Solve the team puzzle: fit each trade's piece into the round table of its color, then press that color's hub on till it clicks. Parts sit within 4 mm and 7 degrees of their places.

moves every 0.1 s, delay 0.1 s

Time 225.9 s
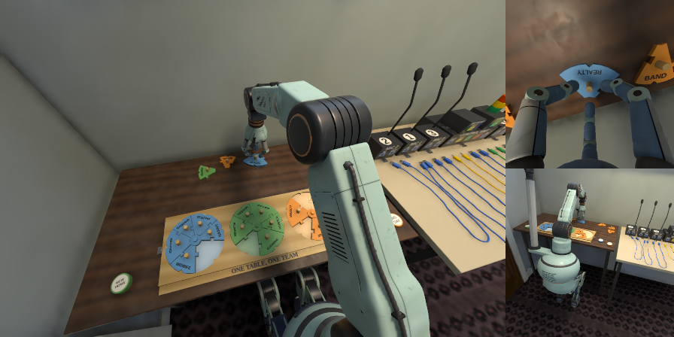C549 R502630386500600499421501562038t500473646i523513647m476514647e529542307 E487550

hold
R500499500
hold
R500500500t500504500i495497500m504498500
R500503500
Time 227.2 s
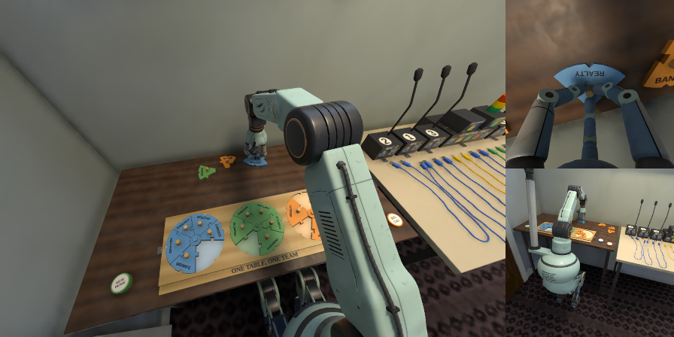C549 R502637387500600500422500562014t500485647i512507647m486508647e528545310 E487550

Rt500501500i498499499m502498500
Rt500506496i491495494m508495495
R500501500t500512493i484490489m515491490
Rt500517490i479488485m520488486
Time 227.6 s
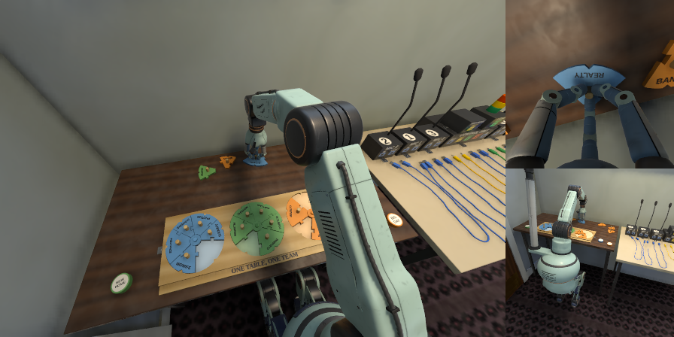C549 R502637387500600500422500562008t500487647i509505647m489507647e528545310 E487550

hold
R500499500m519489487
R500494500
R500487500
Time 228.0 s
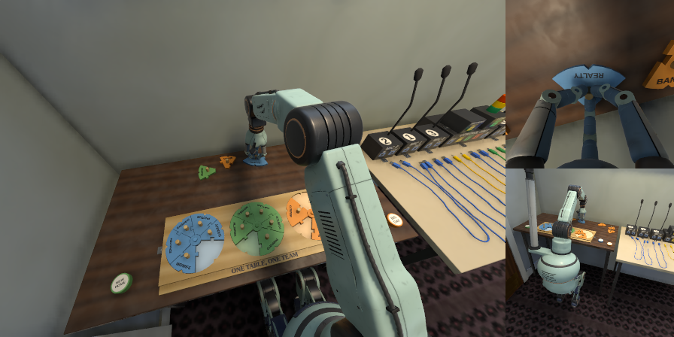C549 R502637387500600500422500562007t500488646i509505646m489507646e528545310 E487550

R500478500
R499473499500499500500
R497476493500497500500
R494483484500495500500
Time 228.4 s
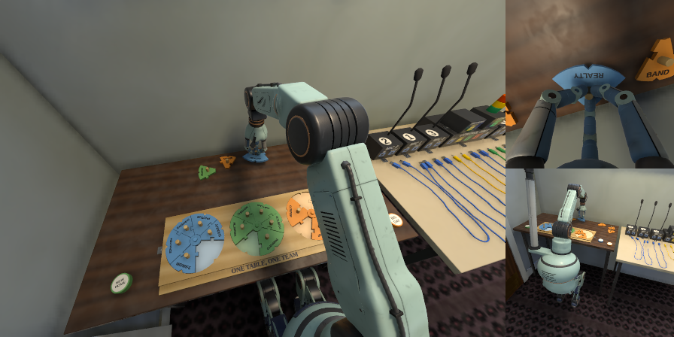C549 R502629387500600500421500562007t500488646i509505646m489507646e529543308 E487550

R488491469500491500500
R482497455500487500500
R479500447499485500500
R478500443499484500500
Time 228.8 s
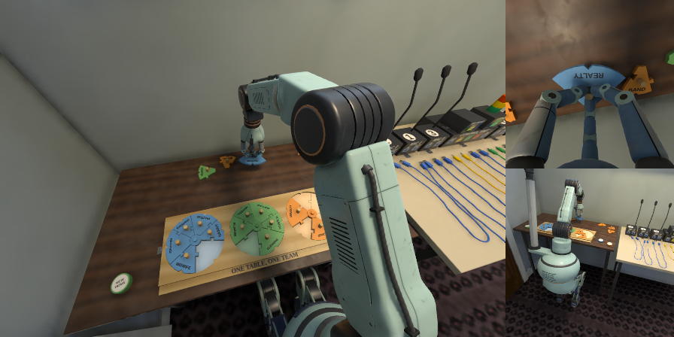C549 R497624375500600501414500551007t500488646i509505646m489507646e529532299 E487550

R477499443500483500500
R477499442500483500500
R477500442499483500500
R477500442499483500500
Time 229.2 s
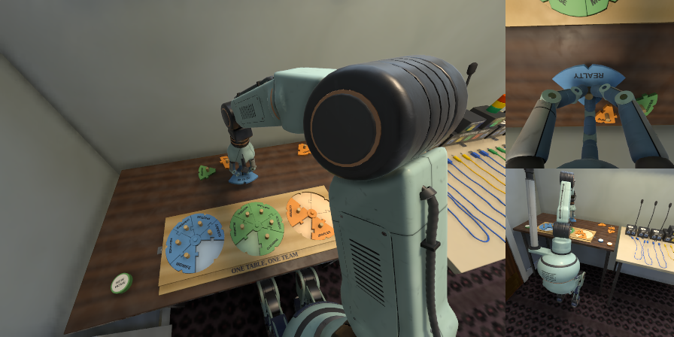C549 R488624350500600501404500528007t500488646i509505646m489507646e529521284 E487550

R477500443499483500500
R478499444499483500500
R477499443499484500500i481488487m519488487
R477500443499484500500
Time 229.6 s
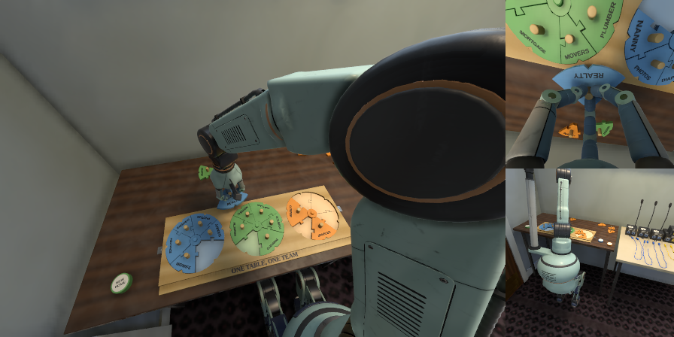C549 R478624325500600501400500502007t500488646i509505646m489507646e530515273 E487550

R477500442499483500500
R478500445499484500500
R479500449499485500500
R483500458499487500500
